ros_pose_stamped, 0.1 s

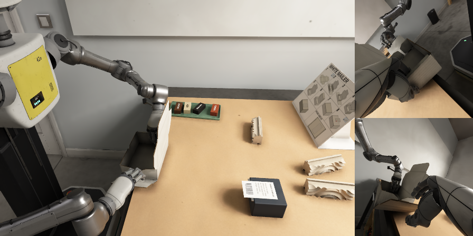R 495 -194 79, 16 69 -70, 45 58 68, 55, tips 13 15 134, 25 87 136, 7 87 136, -11 87 132. L 533 124 26, 13 -5 -99, 19 98 -2, 3, tips 17 -42 132, 22 -62 134, 6 -60 134, -12 -59 131. Base. Camera 737 -811 805, -9 82 -56, 100 9 -2
right_pose: {position: {x: 0.4951, y: -0.1943, z: 0.0786}, orientation: {x: -0.247, y: -0.889, z: -0.385, w: 0.016}}
right_gripper: {position: 0.0555}
right_thumb: {thumb_x: 0.0127, thumb_y: 0.0149, thumb_z: 0.1342}
right_index: {index_x: 0.0247, index_y: 0.0866, index_z: 0.1355}
right_middle: {middle_x: 0.0066, middle_y: 0.0866, middle_z: 0.1356}
right_ring: {ring_x: -0.0112, ring_y: 0.0871, ring_z: 0.1315}
left_pose: {position: {x: 0.5334, y: 0.1243, z: 0.0261}, orientation: {x: 0.096, y: 0.993, z: -0.016, w: 0.067}}
left_gripper: {position: 0.0029}
left_thumb: {thumb_x: 0.0173, thumb_y: -0.0418, thumb_z: 0.1322}
left_index: {index_x: 0.0225, index_y: -0.0615, index_z: 0.1337}
left_middle: {middle_x: 0.0063, middle_y: -0.0603, middle_z: 0.1345}
left_ring: {ring_x: -0.0118, ring_y: -0.0589, ring_z: 0.1306}
base: {forward: 0.0000, left: 0.0000, turn_left: 0.000}

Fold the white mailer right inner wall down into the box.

right_pose: {position: {x: 0.5030, y: -0.1657, z: 0.0727}, orientation: {x: -0.167, y: -0.900, z: -0.403, w: -0.022}}
right_gripper: {position: 0.0553}
right_thumb: {thumb_x: 0.0130, thumb_y: 0.0150, thumb_z: 0.1342}
right_index: {index_x: 0.0247, index_y: 0.0861, index_z: 0.1355}
right_middle: {middle_x: 0.0066, middle_y: 0.0862, middle_z: 0.1356}
right_ring: {ring_x: -0.0112, ring_y: 0.0868, ring_z: 0.1315}
left_pose: {position: {x: 0.5316, y: 0.1254, z: 0.0171}, orientation: {x: 0.095, y: 0.993, z: -0.016, w: 0.062}}
left_gripper: {position: 0.0005}
left_thumb: {thumb_x: 0.0211, thumb_y: -0.0754, thumb_z: 0.1147}
left_index: {index_x: 0.0216, index_y: -0.0437, index_z: 0.1263}
left_middle: {middle_x: 0.0061, middle_y: -0.0513, middle_z: 0.1303}
left_ring: {ring_x: -0.0111, ring_y: -0.0549, ring_z: 0.1291}
